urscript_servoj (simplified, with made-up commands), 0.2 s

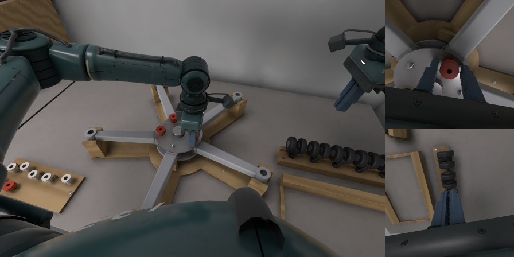R joints 102 44 -97 86 -80 93 -54, 516 -244 235, -2 1 -100, 100 9 -2, 3. L joints 88 33 -99 105 85 -81 167, 428 103 104, 0 0 -100, -100 -8 0, 37. Torso joints 403. Base. Head 15 49. Camera 104 20 527, 63 17 -76, 26 -97 0
right: servoj([1.7886, 0.7656, -1.6890, 1.4923, -1.3943, 1.6261, -0.9418])
right: rq_move(248)
left: servoj([1.5281, 0.5676, -1.7274, 1.8260, 1.4917, -1.4097, 2.9204])
left: rq_move(170)
set_torso([0.403])
set_base([0.000, 0.000, 0.0000])
set_head([0.2606, 0.8566])

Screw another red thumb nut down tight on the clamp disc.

right: rq_move(240)
left: servoj([1.5262, 0.5675, -1.7282, 1.8264, 1.4886, -1.4087, 2.6948])
left: rq_move(207)
